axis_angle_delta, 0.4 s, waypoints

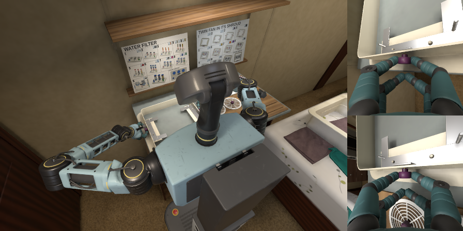R 469 -285 46, -47 41 -78, 85 -4 -53, 20, tips 19 -18 130, 19 18 130, -19 6 127, -19 -6 127. L 490 138 43, 43 -55 -72, -85 3 -53, 19, tips 19 17 130, 19 -19 131, -19 -6 127, -19 6 127. Base. Camera -188 204 828, 64 -27 -72, -44 -90 -6

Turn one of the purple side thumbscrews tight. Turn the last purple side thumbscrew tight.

right position: 0.0 0.1 0.0; rotation: -0.18 -0.98 0.00 5.2; gripper: 2.8; thumb: 0.0 -0.5 0.0; index: 0.0 0.4 0.0; middle: 0.0 0.5 0.0; ring: 0.0 -0.5 0.0
left position: 0.0 0.0 0.3; rotation: 0.02 1.00 -0.03 5.1; gripper: 3.0; thumb: 0.0 0.5 0.0; index: 0.0 -0.6 0.0; middle: 0.0 -0.6 0.0; ring: 0.0 0.6 0.0
base: 0.0 0.0 0.0
